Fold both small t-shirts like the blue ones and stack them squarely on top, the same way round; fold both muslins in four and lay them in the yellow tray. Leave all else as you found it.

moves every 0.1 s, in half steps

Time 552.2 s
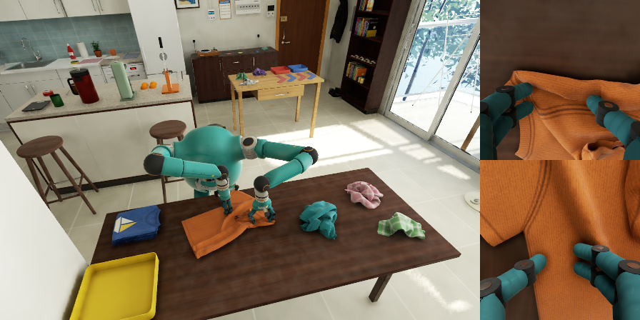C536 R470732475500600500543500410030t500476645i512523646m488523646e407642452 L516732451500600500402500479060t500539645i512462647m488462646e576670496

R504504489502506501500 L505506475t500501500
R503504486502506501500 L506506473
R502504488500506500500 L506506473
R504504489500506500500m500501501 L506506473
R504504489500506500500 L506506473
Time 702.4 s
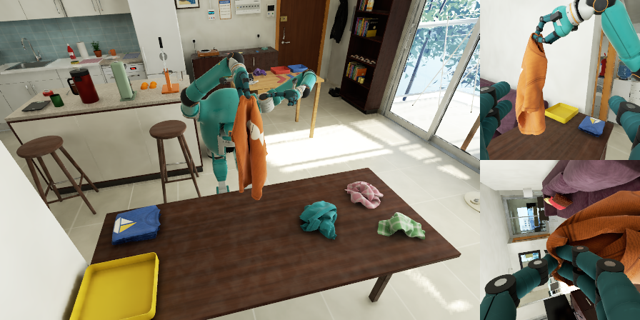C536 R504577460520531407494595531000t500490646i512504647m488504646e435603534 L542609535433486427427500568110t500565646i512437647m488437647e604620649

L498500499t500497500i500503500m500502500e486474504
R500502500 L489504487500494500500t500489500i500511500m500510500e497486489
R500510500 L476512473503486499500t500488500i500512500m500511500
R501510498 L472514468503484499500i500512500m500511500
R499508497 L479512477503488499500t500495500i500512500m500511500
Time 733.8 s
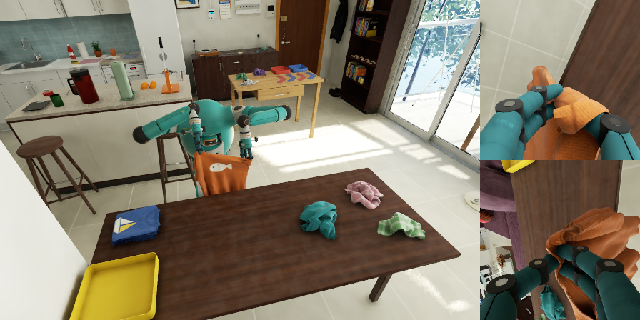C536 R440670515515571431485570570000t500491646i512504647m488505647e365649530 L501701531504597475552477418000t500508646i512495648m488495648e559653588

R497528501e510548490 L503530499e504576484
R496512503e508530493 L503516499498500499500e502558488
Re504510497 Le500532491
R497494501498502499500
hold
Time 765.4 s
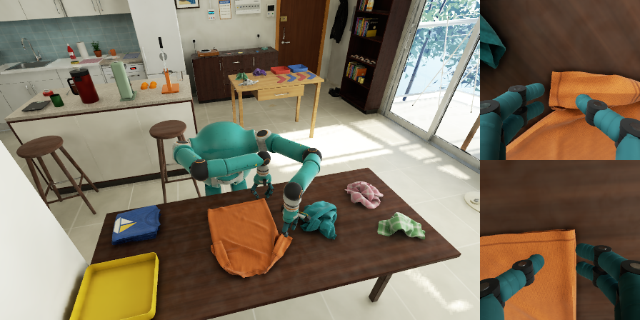C536 R519722488498600500598502520035t500474646i512525646m488525646e450658461 L543721426499600499444498417035t500526646i512475647m488474647e580669493

R500536500499500506500e514516503 L497542501494504503500
R500538500498500508500e518518505 L498544499494504503500
R498538499498500508500e515514506 L498542499493504505500
R497536501499500506500 L497540501494504506500
R500520500 L498522499
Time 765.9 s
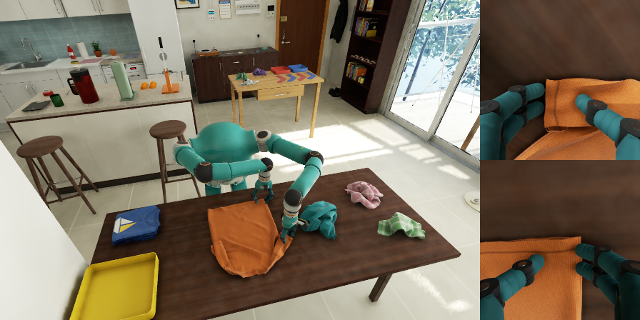C536 R519731488492600498598508520034t500474646i512524646m488524646e454662462 L543732426495600493441492419034t500526646i512475647m488475647e583675495

R500508500499500502500
R498508499i500501501 L500504500
Rm500501501 L500504500m500501500
Rt500504500i500498501m500498501 Lt500495500i500504500m500505500
R496508500t500505500i500497501m500497501 L497504496i500505500
R492508498t500505500m500497501 L496504495t500495500m500505500
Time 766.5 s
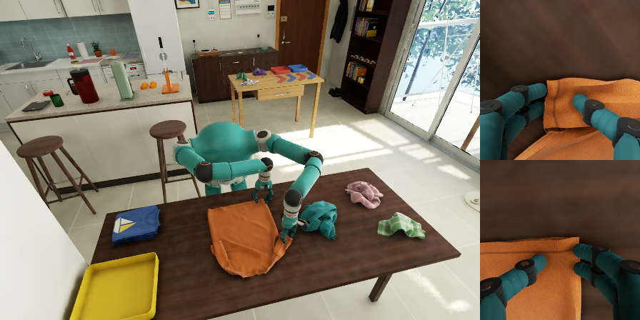C536 R519731488493600498598508520028t500477646i512522646m488522646e454662462 L542732426495600493441491419027t500522646i512478646m488478647e583675495

R490508497t500505500i500497501m500496501 L496504495t500495500i500505500m500505500
R490508497t500505500i500497501m500496501 L496502495t500495500i500505500m500505500
R492508498t500505500i500496501m500496501 L497502494t500495500m500505500
R492508498t500505500i500496500m500496500 L497502494t500495500i500505500m500505500
R490508497t500505500i500496500m500495500 L497502494t500495500i500505500m500505500
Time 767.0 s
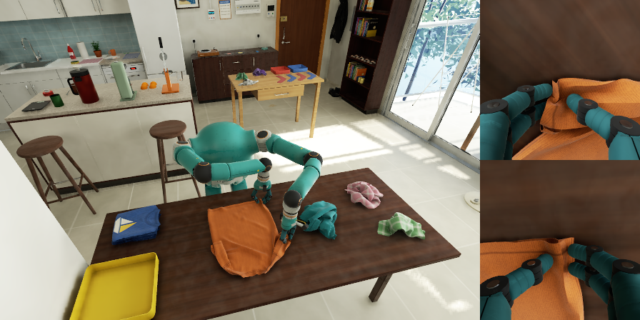C536 R517731487492600498598508520015t500484646i512516646m488516646e453662461 L541732424495600493441491419014t500516646i512484646m488484647e582676494

R490508497t500505500i500496500m500496500 L497502494t500495500m500505500
R492506498t500505500i500497501m500496501 L496502495t500494500i500505500m500505500
R492506498t500505500i500497501m500497501 L496502495t500494500i500505500m500505500
R491506500t500505500i500497501m500496501 L498502495t500494500m500505500
R492506498t500505500i500496501m500496501 L497502496t500494500i500505500m500505500
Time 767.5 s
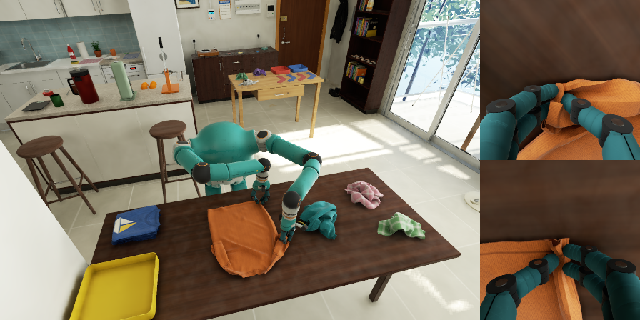C536 R515732487492600498598508520002t500491646i512511646m488510646e452662461 L540732423494600493441491419002t500509646i512490647m488490647e581676493

Rt500506499i500496500m500495500 L499502497t500494500i500505500m500506500
Rt500506499i500496500m500495500 Lt500495499i500506500m500507499
Rt500506499i500495500m500494500 Lt500498499i500507500m500508499
Rt500501499m500499499 Li500508499m500509499
Ri500495500m500499499 Lt500494498i500505498m500505498
Ri500494499 Lt500488495i500507496m500507496
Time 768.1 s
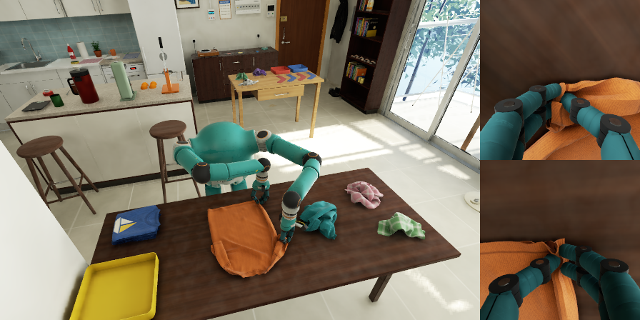C536 R515731487492600498598508520000t500491646i512506647m488508647e452662460 L540732423494600493441491419000t500508647i512493648m488493648e580676492

Rt500503498i500499499m500498499 Lt500484493i500510494m500510494
Rt500508497i500496498m500495498 Lt500483492i500511494m500512494
Rt500512495i500494497m500492497 Lt500484493
Rt500514494i500492496m500491496 Li500511495
R498506499
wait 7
L510494494500504496500
L519484486502508492500
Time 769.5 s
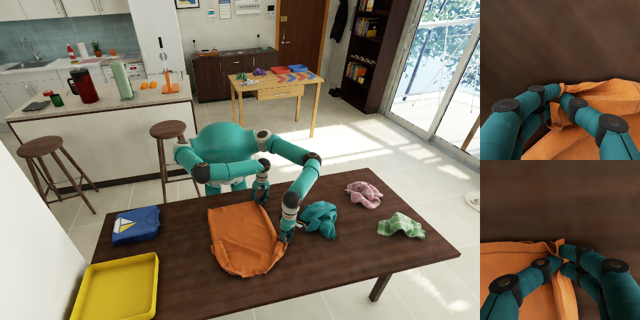C536 R515732487492600498598509520000t500493646i512506646m488507646e452662460 L541731423496600493440492420000t500507647i512493647m488493647e580675492

L524478481503510490500
L523480483502510492500
L521484487497512494500
L524492490494514494500
L524494490493514496500
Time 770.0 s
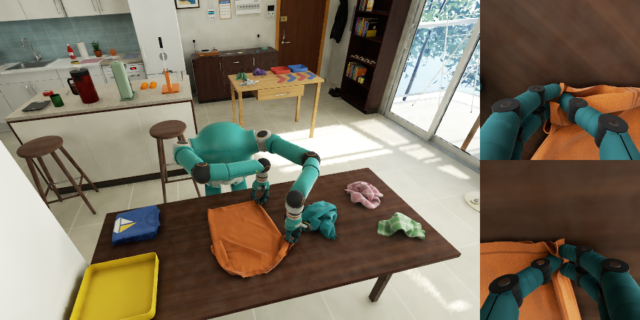C536 R515732487492600498598509520000t500493646i512506646m488507646e452662460 L547727419502600493432496427000t500507647i512493647m488493647e578673491

L525496488493514496500m500511495
L523496487493516496500
L522496489492514498500
L515496494496508500500
L505498498498504499500
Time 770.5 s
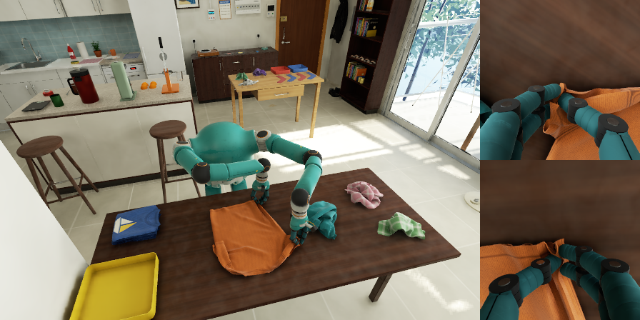C536 R515732487492600498598509520000t500493646i512506646m488507646e452662460 L553726416503599487423493436000t500507647i512493647m488493647e581672493

hold
hold
hold
hold
hold
hold
L501502498
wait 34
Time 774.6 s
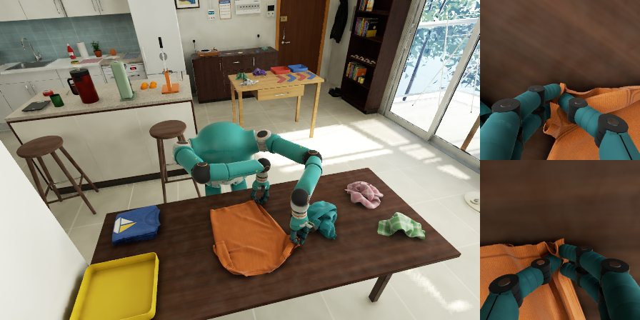C536 R515732487492600498598509520000t500493646i512506646m488507646e452662460 L553726416503599486423494437000t500506647i512493647m488493647e580672493

R500500500503500495500 L492486498497504496500
R502492501503500490500 L483472498497508494500
R502488501503500486500 L476466498495512493500
R502486501503500486500 L475468500495512493500
R502484501503500486500 L478468499495512493500e491474495
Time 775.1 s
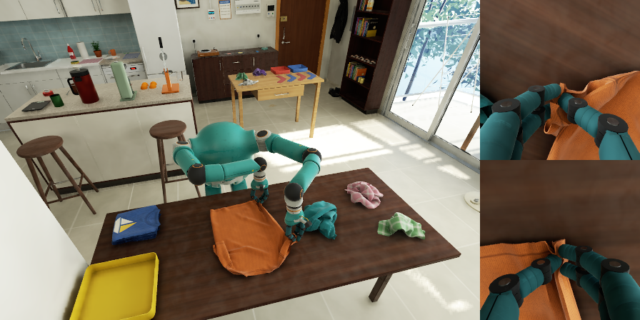C536 R516729487502600500598498520000t500493646i512506646m488507646e447662458 L548719416507598482417496444000t500506647i512493647m488493647e579669492

R502484501503500486500 L476468498498512492500e486476492
R497486501502500488500 L468472496499512490500
R489490499502500488500 L460480494498514487500
R486490497502500488500i500491497 L456482492498516487500
R486488497504500489500 L456484492498516487500
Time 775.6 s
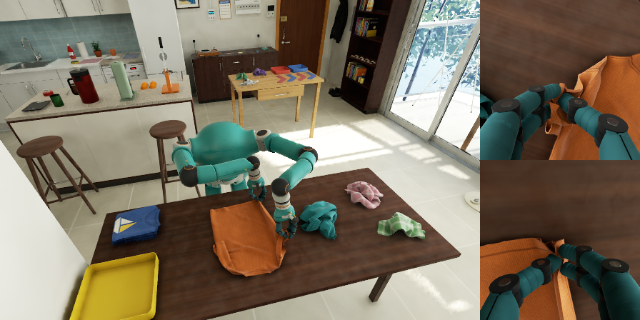C536 R514726487514599502597486520000t500493646i512507646m488507646e439661455 L538712414515597479411504455000t500506647i512493647m488493647e573665488

R488488498504500489500 L455482494498516487500
R488490498502500488500 L454484493498516487500
R486494497502500488500 L452492492501518487500
R484498496503500486500 L450502491501518485500
R483498498503500486500 L447508489501518485500
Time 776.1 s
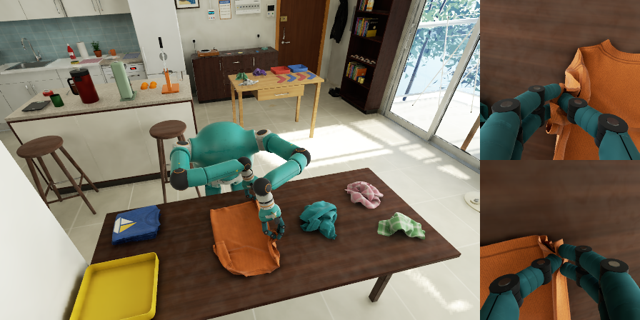C536 R510724486526596505594474520000t500493646i512506647m488507646e429663452 L525710412524594475406516470000t500506647i512493647m488494647e563662483

R483498498503500486500 L446508491501516485500
R483500498502500488500 L448506492500516484500
R484500496502500488500 L448508492499518486500
R486502497504500489500 L452514492501518487500
R486506497504500489500 L456522492502514488500
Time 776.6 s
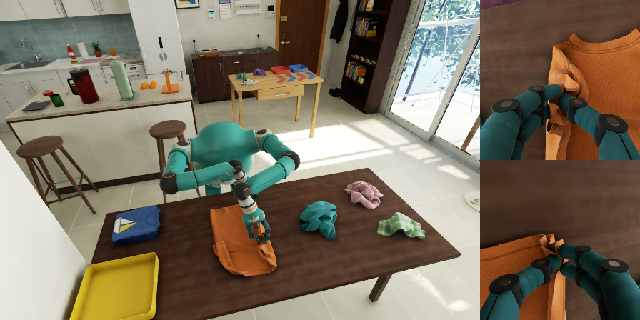C536 R506724485537593508591462519000t500493646i512506647m488507646e418666450 L512713410532590472405529485000t500506647i512493647m488494647e550662477

R486508497502500488500 L459524491504514489500
R486508497502500488500 L456526492504514489500
R485508499502500488500e462512499 L456524492502514488500
R485508499502498488500 L458526493502514488500
R488510498504498489500 L465528492503512490500
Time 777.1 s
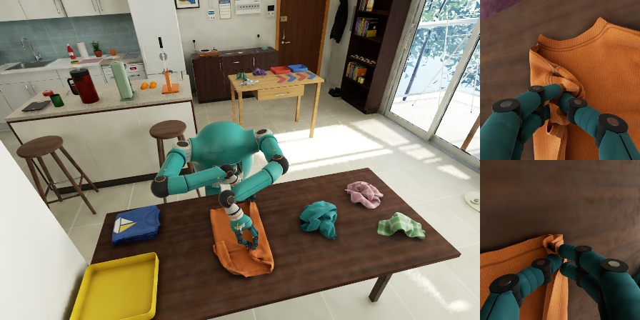C536 R503726484547587510586452518000t500493646i512506647m488507646e408670449 L501720408538587470408540498000t500506647i512493647m488494647e537665474

R492512498504500489500 L472532494505510491500
R492512498501500489500 L475530495505510491500
R489512499501500489500 L475530495503508490500
R489512499501500489500 L475530495503508490500
R491512500503500490500 L475528495505508491500
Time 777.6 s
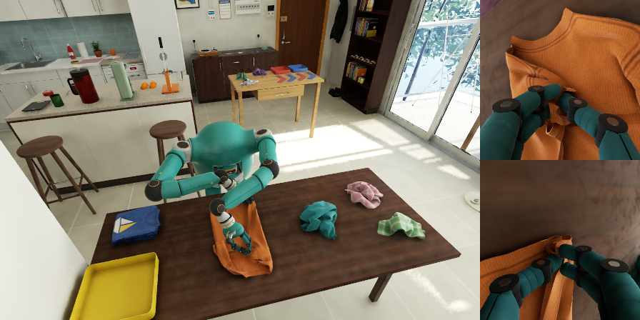C536 R501729484556582512580443517000t500493646i512507647m488507646e399676450 L494728406544585471412547507000t500506647i512493647m488494647e526670473

R496508500 L483518498
hold
hold
hold
hold
hold
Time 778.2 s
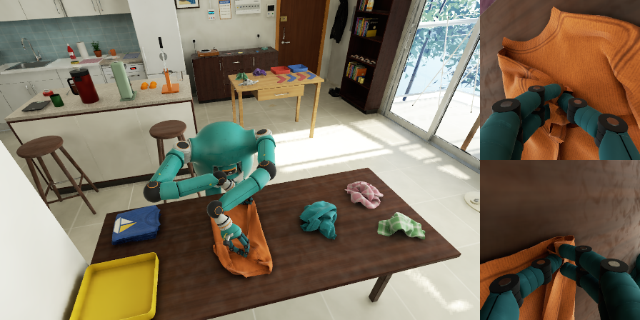C536 R500729484557581512579442517000t500493646i512507647m488507646e397678450 L493729406544585471413548508000t500506647i512493647m488494647e523672473

R502500501 L509502500
R504502500 L516502504
R506502501 L520502504
R506502501 L519502506
R506502501 L518502505
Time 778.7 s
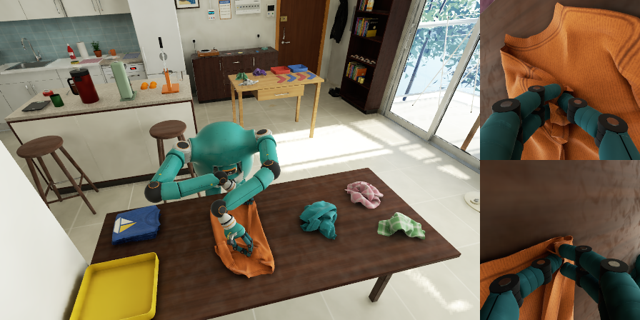C536 R501730484557581512579442517000t500493646i512507647m488507646e398678450 L497730407544585471413548508000t500506647i512493647m488494647e527671473

L516502504
R502502501 L512502502
hold
hold
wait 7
R500500500t500509495i500494496m500494497 L498502499t500489494i500509496m500508496
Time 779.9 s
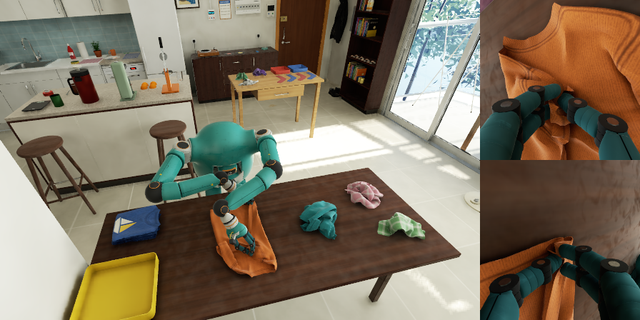C536 R502730484557581512579442517000t500493646i512507647m488507646e399678450 L498730408544585471413548508000t500506647i512493647m488494647e530671473

R498500499t500498498i500503499m500504499 L496502500t500501497i500498498m500498498
R496500500t500485500i500514500m500514500 L495500502t500515499i500486499m500486499
R496500500t500481501i500518501m500518501 L495500502t500519500i500482500m500482500
Rt500483501m500516501 L495500502t500519500i500483500m500482500
R496500500t500487501i500509500m500509501 L495500502t500510500i500491500m500490500
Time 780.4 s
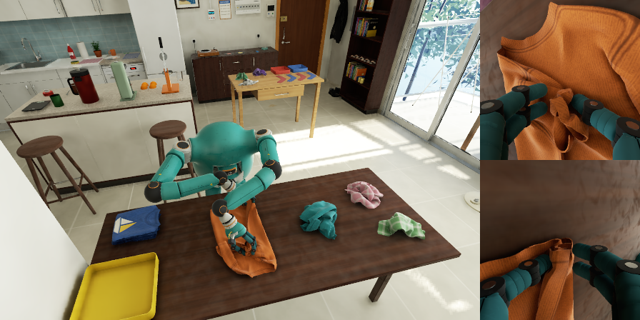C536 R501729484557581512579441517025t500481644i512523647m488524647e398678450 L497730408544585471413548508029t500523645i512476647m488477646e529671473

R494502499500500500500t500488501m500503500 L495500502t500506500i500497500m500496500
R492504498t500488502 L493500501
R490504497t500488502 L490500501t500504500
R486504497t500488502 L485498503t500504501
R481504497 L481498506
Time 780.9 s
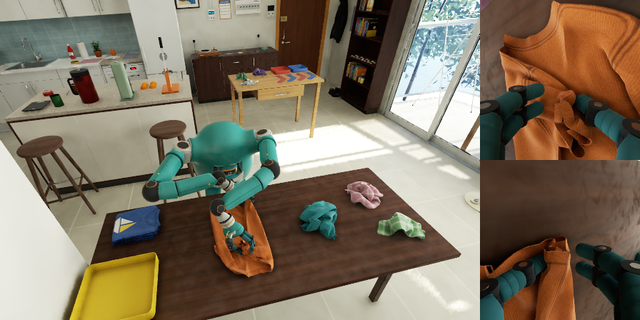C536 R499729484558581512579441517032t500476644i512525647m488525647e396678450 L494729409544585471413548508035t500527645i512475647m488474646e527671473

R481504497t500489503 L481496506t500503501
R482502495t500489503 L481496506
R484502496 L484496505
R488506498 L489498503t500499500
Rt500491502 Lt500498500
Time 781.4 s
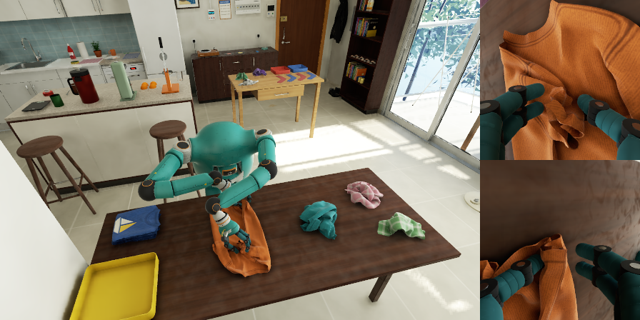C536 R495728483558581512579441517035t500473645i512525647m488525647e391677451 L490728410544585471413548508036t500528646i512475647m488474646e524670473

hold
R498506499t500491502
hold
Rt500492502
hold
R496502500501500503500 L498494499
R489490499499500506500 L495480502498494508500
R484478496499500511500t500493502 L493466505499490515500
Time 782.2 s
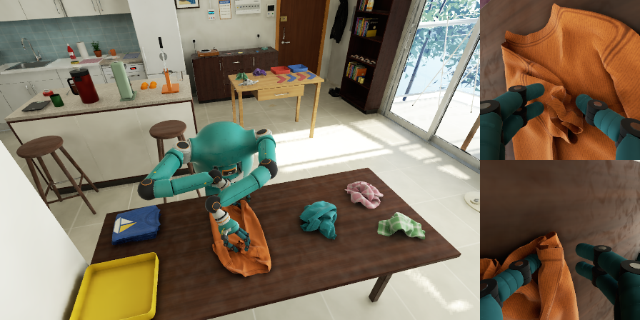C536 R494726483555583512581444517041t500468647i512525647m488525647e391675451 L489726410542586471411545506035t500527646i512475647m488474646e524669473

R484470496498500512500t500497501 L494462506499490515500
R484468496498500512500t500505499e507458504 L493464505499490515500
R484468496498500512500t500507498 L492464507498488517500
R487474495499500511500t500507498 L493468505497490514500
R494486499499500506500 L496482503
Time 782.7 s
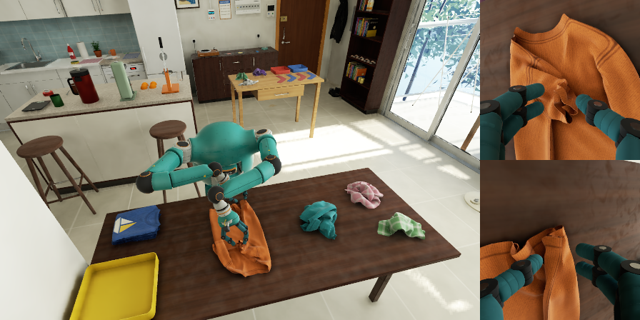C536 R490719482546588510586453518036t500472646i512525647m488525647e392666452 L488716412532591473405533496035t500527646i512475647m488474646e528665473

hold
hold
R500500500
R503500499499500506500t500501500i500499500m500499500 L502502501502500501500t500505500i500495500m500496500
R509498500496500520500t500504499i500496499m500496499 L506502501502502505500
R513498501493500533500t500501500i500499500m500499500 L508504502501504507500t500504500m500496500
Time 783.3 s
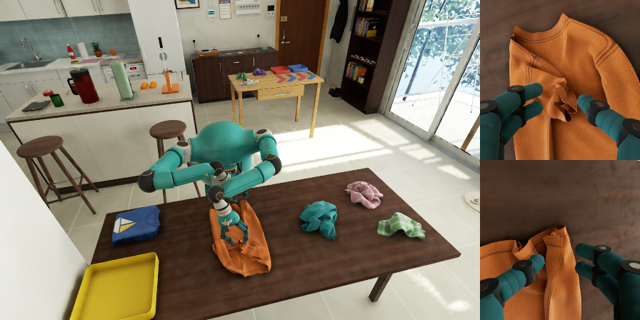C536 R490719482540591509589459519033t500474645i512524646m488524647e397664451 L488717412531591473405531497041t500530646i512472647m488472646e530665473

R517498502490500538500 L510504503501506510500
R515498501490500538500 L507504504501506510500
R515500501492502539500 L508504502502504508500
R515500501493502537500 L507504504502504508500
R515500501493500537500e590472520 L508504502501506510500
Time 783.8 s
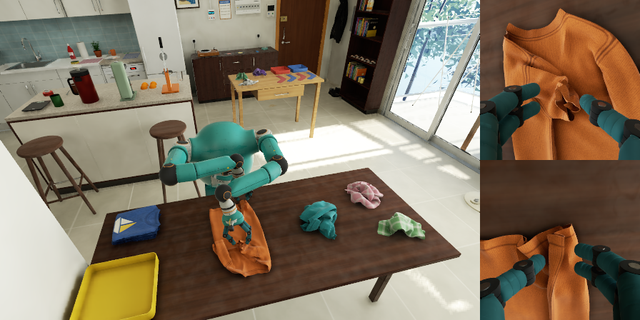C536 R493719482506600502598494520032t500475645i512524647m488524647e421655452 L490718413522594473403523502044t500531646i512470647m488470646e537666474

R515500501490500538500 L508504502501506510500
R515500501490500538500 L508504502502504508500
R513500501491500536500 L507504504502504508500
R513502501493500537500 L507504504502506508500
R513504501493500533500 L506506501501504507500
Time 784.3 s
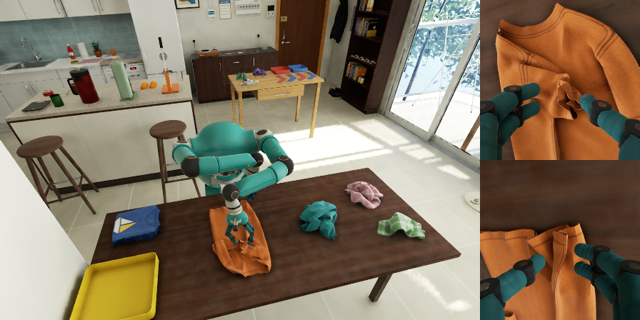C536 R496719482471595494593530519032t500475645i512524647m488524647e444652460 L491719414513596474401515507044t500531646i512470647m488470646e543667475

R504516500495500522500 L504514500500502504500
R494524499496500511500 L501524498
R490528497499500506500 L499528497
R492524498500500504500 L499522497
R496514498e504500502
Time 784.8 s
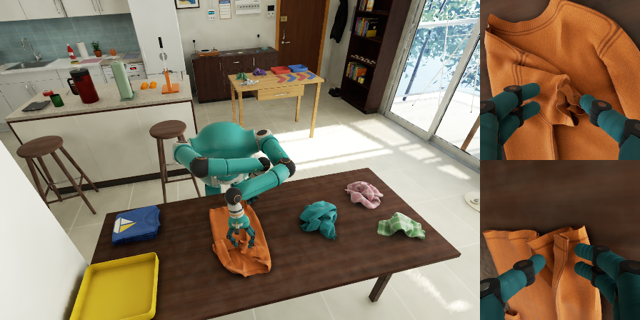C536 R495724481459591492589542518032t500475645i512524647m488524647e451655462 L492724413511596474401514508044t500531646i512470647m488470646e545670475

R500504500e504492505 L500504500
Re502498501
hold
L500500500
hold
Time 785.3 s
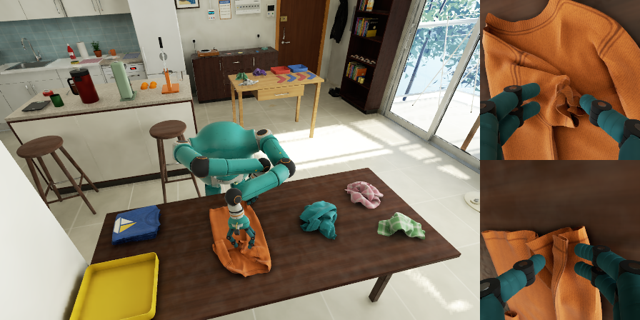C536 R495725481459591492589542518032t500475645i512524647m488524647e451655462 L492725413511596474401513508044t500531646i512470647m488470646e545670475

hold
R496512500 L501512494507502508500
R491522500 L501522489513502514500
R493518501 L502518492
L499506497
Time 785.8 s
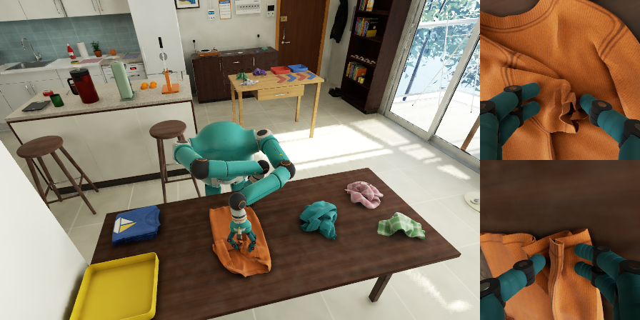C536 R494728482459591492589542518032t500475645i512524647m488524647e451656461 L492728412505598480401507510044t500531646i512470647m488470646e545673474

hold
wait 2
Rt500504500i500496500m500496500 Lt500495500i500505500m500504500
Ri500495500m500495500 Lm500505500
Rt500504500m500495500 Lt500495500i500505500
Rt500504500i500495500m500495500 Lt500495500i500505500m500505500
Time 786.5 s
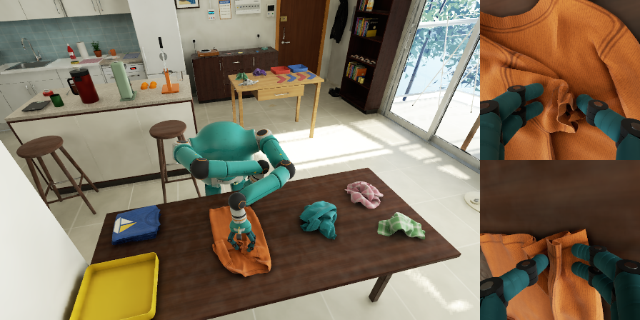C536 R494728482459591492589542518024t500478645i512520647m488520647e451656461 L492728412505598479401507510035t500527646i512474647m488474646e545673474

Rt500504500i500495500m500495500 Lt500495500i500505500m500505500
Rt500504500i500495500m500495500 Lt500495500i500505500m500505500
Rt500504500i500495500m500495500 Lt500495500i500505500m500505500
Rt500504500i500495500m500495500 Lt500495500i500505500m500505500
Rt500504500i500495500m500495500 Lt500495500i500505500m500505500
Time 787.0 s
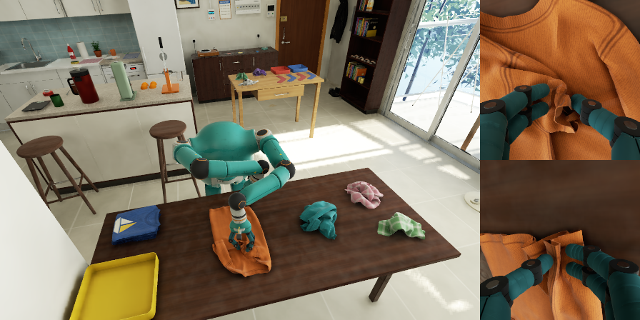C536 R494728482459591492589542518012t500484645i512513647m488513647e451656461 L492728412505598479401507510021t500519646i512481647m488481646e545673474

Rt500504500i500495500m500495500 Lt500495500i500505500m500505500
Rt500504500i500495500m500495500 Lt500495500i500505500m500505500
Rt500504500i500495500m500494500 Lt500495500i500505500m500505500
Rt500504500i500495500m500494500 Lt500495500i500505500m500505500
Rt500504500i500495500m500494500 Lt500495500i500506500m500505500
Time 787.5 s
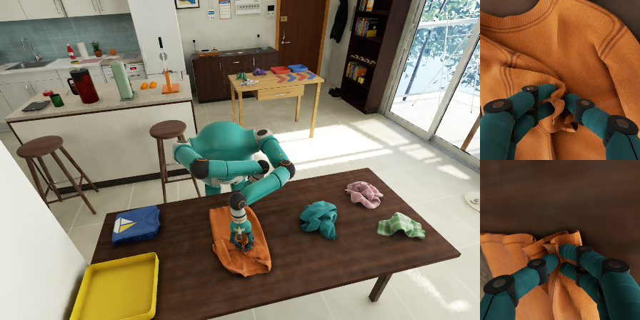C536 R494728482459591492589542518000t500490645i512507647m488506647e451656461 L492728412505598479401507510007t500512646i512488647m488488647e545673474

Rt500504501i500494500m500494500 Lt500494500i500506500m500505500
Rt500505500 Lt500494500i500506500m500505500
Rt500506499i500495499m500496499 Lt500494500i500506500m500505500
Rt500505498m500495498 Lt500493499i500507499m500506499
Rt500509496i500492496m500491496 Lt500497499i500507499m500507499
Rt500513494i500489495m500488495 Lm500508498
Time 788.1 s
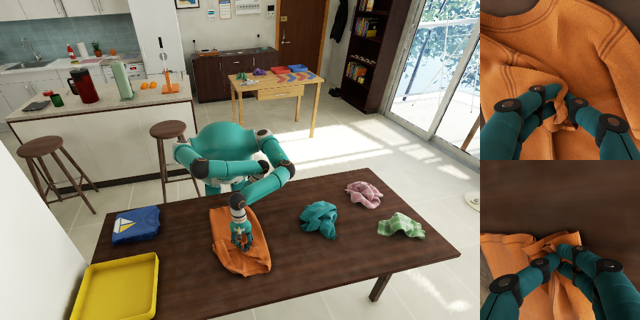C536 R494728482459591492589542518000t500491647i512504648m488504648e451656461 L492728412505598479401507510000t500508648i512493648m488491648e545673474

Rt500514493i500488494m500488494 Lt500492496i500506497m500506497
Lt500487495i500509496m500508496
Lt500483492i500511494m500511494
Ri500489495
Li500512494
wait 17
R504492500500500496500 L507486499501498503500
R511482501500500491500 L516472500501494503500
